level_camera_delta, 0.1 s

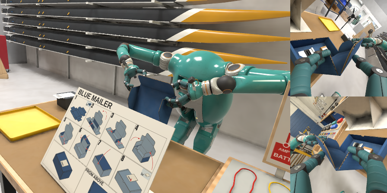R -14 229 959, 38 35 -86, -78 62 -9, 63, tips 0 -44 145, 12 30 145, -12 43 146. L 131 233 819, -87 37 34, 5 -61 79, 62, tips 0 44 145, 12 -28 144, -12 -43 147. Base. Camera 465, 3 29 96, 99 -10 0

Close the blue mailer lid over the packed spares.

R485511478513503484509t500501500i500518502m500500500 L478511484517497487511t500499500i500477502m500501500 B500500500
